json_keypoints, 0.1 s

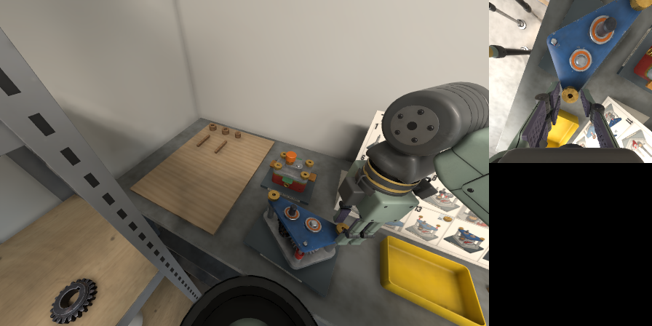R 424 -190 146, 0 0 -100, 100 6 0, 35. Base. Head 3 44. Camera 238 4 494, 72 4 -69, 5 -100 0
{"arm": {"points": [423.8, -190.8, 266.2, 396.3, -191.9, 146.2, 451.2, -188.8, 146.2]}, "base": [0.0, 0.0, 0.000], "head": [0.054, 0.766]}

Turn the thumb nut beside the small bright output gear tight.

{"arm": {"points": [423.9, -190.9, 266.4, 400.5, -205.4, 146.4, 446.8, -175.6, 146.4]}, "base": [0.1, 0.0, 0.000]}
